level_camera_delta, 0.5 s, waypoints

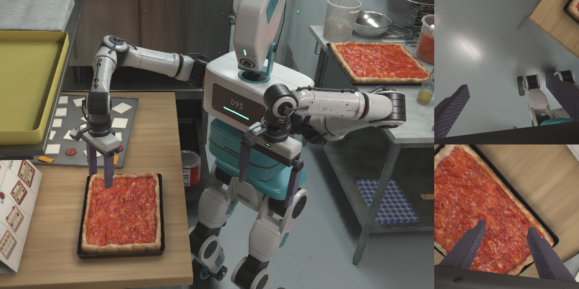R -287 983 1145, -4 100 -4, -72 0 70, 70. L 176 811 933, 0 100 0, -78 0 63, 128. Base. Camera 1114, 4 59 81, 100 -7 0

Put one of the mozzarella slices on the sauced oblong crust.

R449547675496513504500 L500500500500500500500
